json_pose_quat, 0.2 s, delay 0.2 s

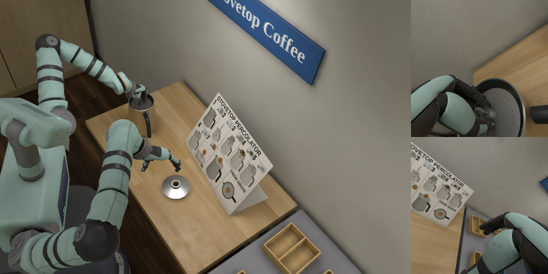R 405 -10 436, 0 0 -100, 100 0 0, 81, tips 13 -10 103, 18 89 104, 3 90 105. L 347 544 161, 3 -1 -100, -63 -78 -1, 11, tips 12 -23 104, 21 -46 105, 5 -45 105. Base. Camera 389 -668 1390, 14 62 -77, 99 -13 7
{"right": {"position": [0.405, -0.010, 0.436], "rotation": [0.001, -0.707, -0.707, 0.002], "gripper": 0.081, "thumb": [0.013, -0.010, 0.103], "index": [0.018, 0.089, 0.104], "middle": [0.003, 0.090, 0.105]}, "left": {"position": [0.347, 0.544, 0.161], "rotation": [0.000, -0.942, 0.334, -0.015], "gripper": 0.011, "thumb": [0.012, -0.023, 0.104], "index": [0.021, -0.046, 0.105], "middle": [0.005, -0.045, 0.105]}, "base": [0.000, 0.000, 0.000]}

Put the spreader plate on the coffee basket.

{"left": {"position": [0.346, 0.544, 0.160], "thumb": [0.012, -0.021, 0.104], "index": [0.021, -0.047, 0.106], "middle": [0.005, -0.046, 0.105]}}
